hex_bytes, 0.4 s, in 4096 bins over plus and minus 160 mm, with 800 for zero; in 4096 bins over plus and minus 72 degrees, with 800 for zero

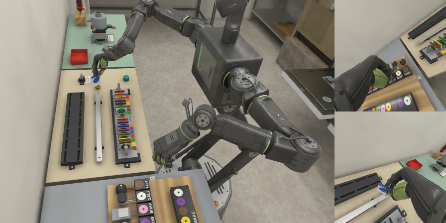R -269 797 1109, -25 93 -28, -79 -3 62, 0, tips 15 39 124, 24 54 125, 6 53 125, -10 41 57, -21 40 52. L 55 741 572, -1 100 0, 96 1 28, 0, tips 15 -42 124, 24 -50 125, 6 -50 125, -10 -42 60, -22 -40 55. Base. Camera 947, 6 67 74, 100 -9 0

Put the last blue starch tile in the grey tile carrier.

5F45B97256CB7F9AE2FFF8008008008008008008008008008008008008008008007FA7FF803800800800FFF800800800800800800800800800800800800800800800800800800
